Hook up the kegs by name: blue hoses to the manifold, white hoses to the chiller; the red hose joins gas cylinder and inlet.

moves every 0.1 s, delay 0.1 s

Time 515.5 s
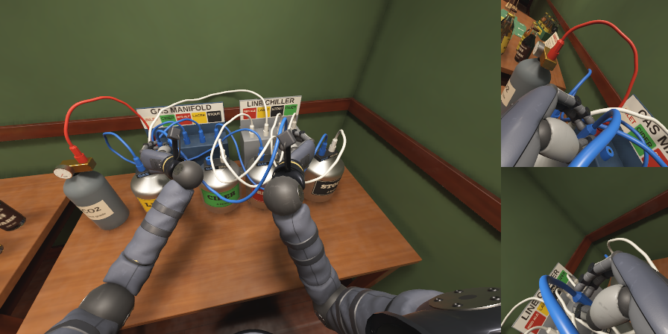C543 R525573360469517593595497532012t514533624i523560625m506561625r490543556l478542551e550633276 L427592375480526595598503520012t514466624i524440625m506440625r490457556l478458551e429617271

hold
hold
hold
hold
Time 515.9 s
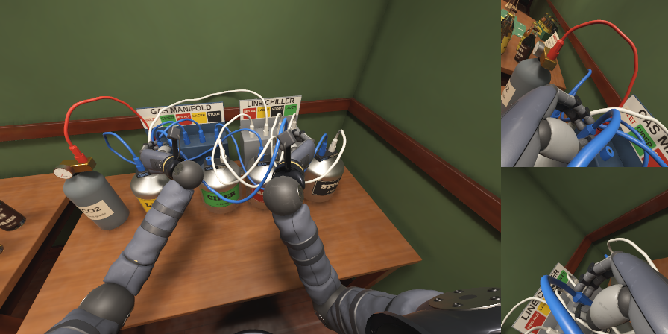C543 R525573360469517593595497532012t514533624i523560625m506561625r490543556l478542551e550633276 L427592375480526595598503520012t514466624i524440625m506440625r490457556l478458551e429617271

Rt503515496m500491496
hold
hold
hold
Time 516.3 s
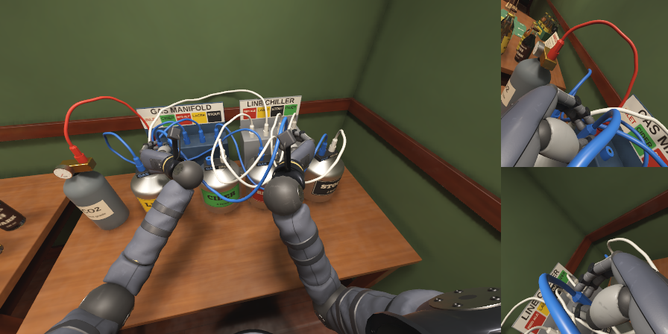C543 R525573360469517593595497532012t515533625i524560625m506560625r490543556l478542551e550633276 L427592375480526595598503520012t514466624i524440625m506440625r490457556l478458551e429617271

L501501503
L503503508499500500500
L505505515499500499500
L505506521499500499500
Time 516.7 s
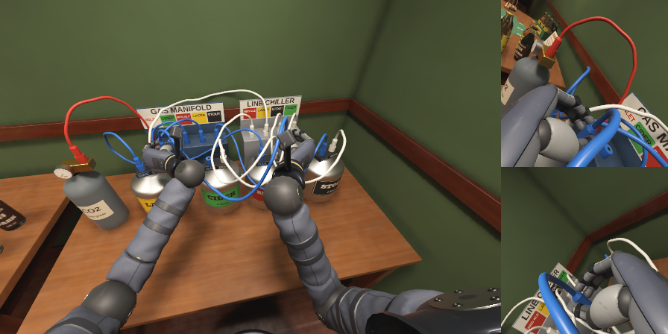C543 R525573360469517593595497532012t515533625i524560625m506560625r490543556l478542551e550633276 L428592376480526594598504520012t514466624i524440625m506440625r490457556l478458551e430617272

L502506526499500499500t503478492i498510497
L498504528499500499500e506484517
L495503528499500499500e497479519
L491502528499500499500e495477519
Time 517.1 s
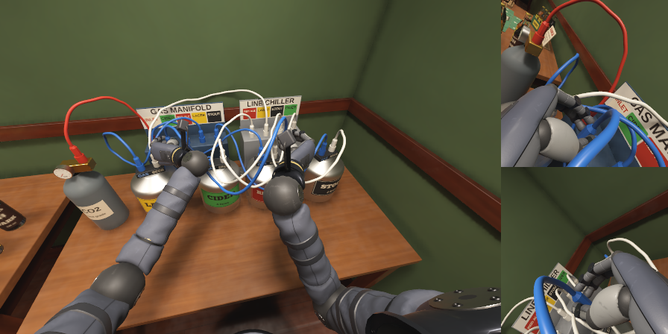C543 R525573360469517593595497532012t515533625i524560625m506560625r490543556l478542551e550633276 L428595388480528594598502520012t515466624i523439625m506440625r490457556l478458551e434611278

L488503528499501499500e497478517
L488504528498501499500e496476516
L488504524e496477514
L489502518e497481511
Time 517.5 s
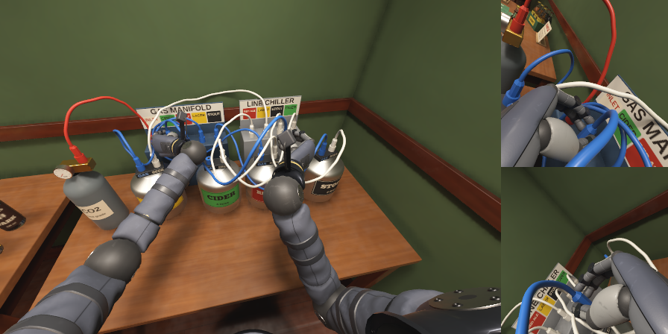C543 R525573359469517593595497532012t515533625i524560625m506560625r490543556l478542551e550633276 L424596400480530593598502520012t515466624i523439625m506440625r490457556l478458551e433601286

L493501512500501499500e497486507
Rt501515495i499494498m500492496 L495501507e498492505
L497501503e498496502
hold
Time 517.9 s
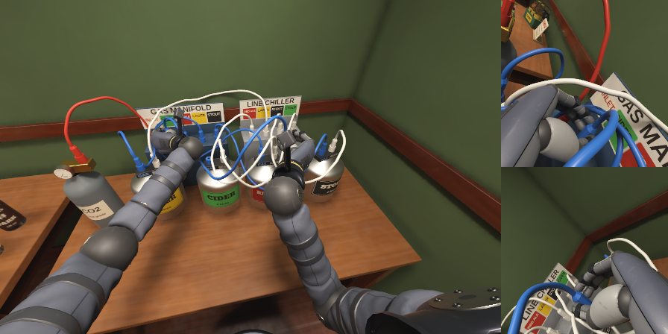C543 R525573360469517593595497532012t515533625i524560625m506560625r490543556l478542551e550633276 L421597405481530594598501520012t515466624i523439625m506440625r490457556l478458551e432595290

hold
hold
L500501500497500499500
L500502500496500498500
L500502500
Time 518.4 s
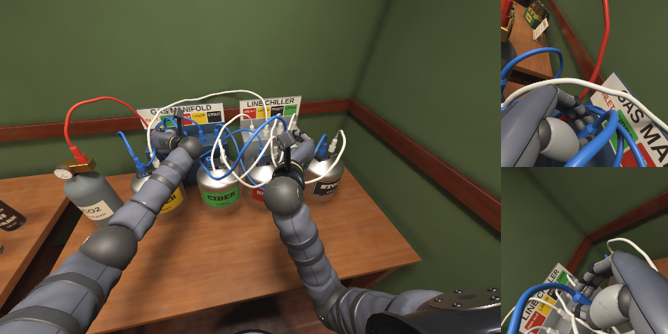C543 R525573360469517593595497532012t515533625i524560625m507560625r490543556l478542551e550633276 L421598405481532593598501520012t515466624i523439625m506440625r490457556l478458551e432594290

L500502500499500500500
L500502500
L500503500
L500505500
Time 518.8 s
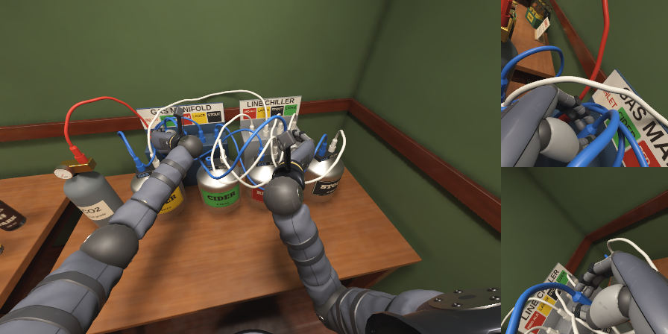C543 R525573360469517593595497532012t515533625i524560625m507560625r490543556l478542551e550633276 L421599405481534592598501520012t515466624i523439625m506440625r490457556l478458551e432594291

L500507500e497500500
L499506499
hold
hold
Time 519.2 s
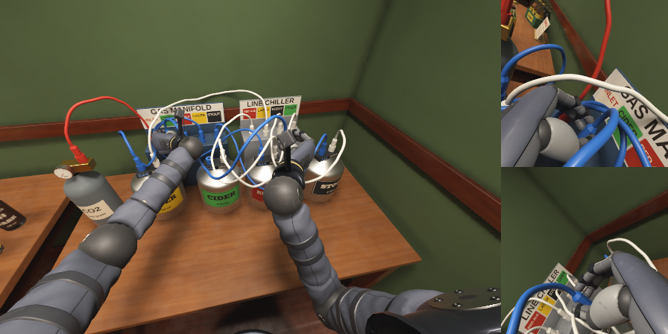C543 R525573360469517593595497532012t515533625i524560625m507560625r490543556l478542551e549633277 L421599405481533592598501520012t516466624i524439625m506440625r490457556l478458551e431593291

hold
L500500501
L500495500
hold
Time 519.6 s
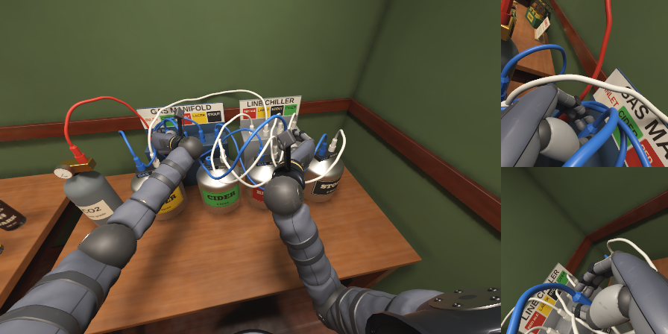C543 R525573360469517593595497532012t515533625i524560625m507560625r490543556l478542551e549633277 L421599405481533592598501520012t516466624i524439625m506440625r490457556l478458551e431593291

L500498499
L501500498
L500502499
L499505500
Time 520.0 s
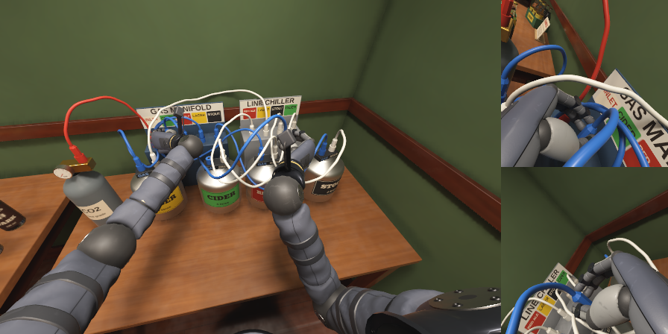C543 R525573360469517593595497532012t515533625i524560625m507560625r490543556l478542551e550633276 L421598405481534592598501520012t516466624i523439625m506440625r490457556l478458551e431593291

L500506500
hold
L500504500
hold
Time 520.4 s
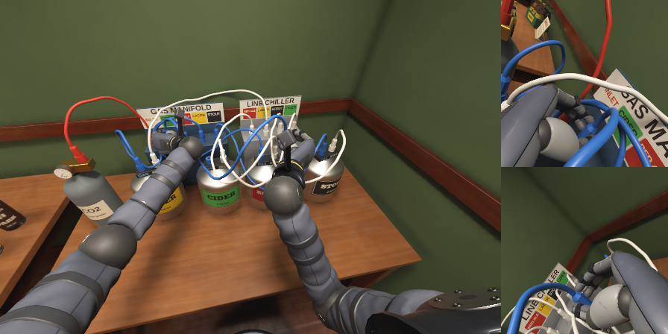C543 R525573360469517593595497532012t515533625i524560625m507560625r490543556l478542551e550633277 L421599405481533592598501520012t516466624i524439625m506440625r490457556l478458551e431594291

hold
L500499500
L500495500
L498496502
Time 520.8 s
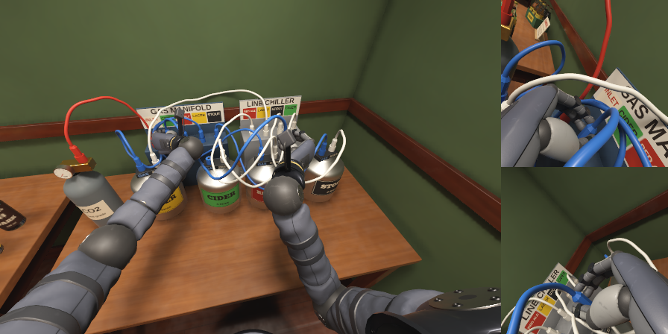C543 R525573360469517593595497532012t515533625i524560625m507560625r490543556l478542551e550633277 L421599405481534592598501520012t516466624i524439625m506440625r490457556l478458551e431594291

L497498502
L498501501
L499502501
L499504501
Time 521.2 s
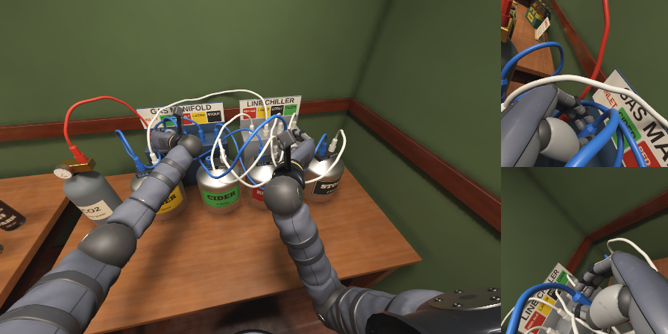C543 R525573360469517593595497532012t515533625i524560625m507560625r490543556l478542551e550633277 L420598405481534592598501520012t516466624i523439625m506440625r490457556l478458551e431593291

L500505500
hold
hold
hold
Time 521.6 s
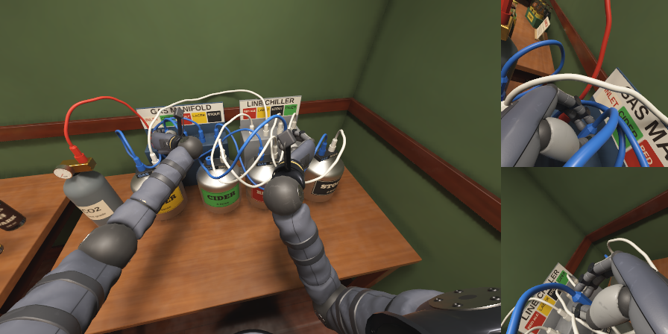C543 R525573360469517593595497532012t515533625i524560625m507560625r490543556l478542551e550633277 L420599405481533592598501520012t516466624i523439625m506440625r490457556l478458551e432593291

L500500501502501505500
L500496500505501510500
L500496499504500508500
L501499499
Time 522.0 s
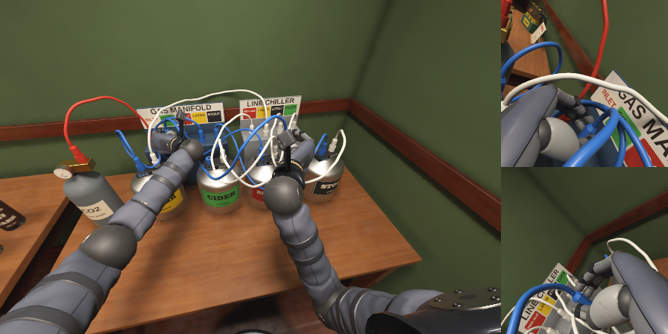C543 R525573360469517593595497532012t515533625i524560625m507560625r490543556l478542551e550633276 L421598405479529594598507519012t516466624i523439625m506440625r490457556l478458551e431594290

L501502500
L500503500
L500504500
L499505500
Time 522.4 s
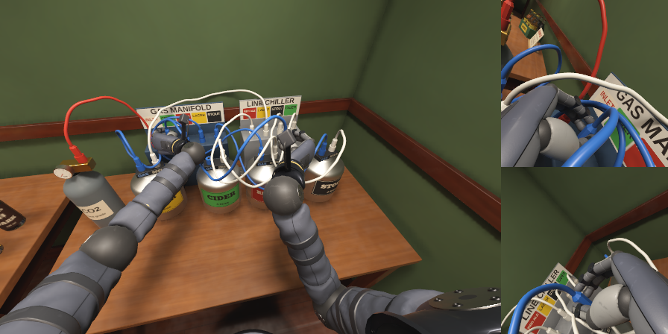C543 R525573360469517593595497532012t515533625i524560625m507560625r490543556l478542551e550633276 L421599405478527594598510520012t516466624i523439625m506440625r490457556l478458551e432594290

Rt500516494m499493497
hold
hold
hold
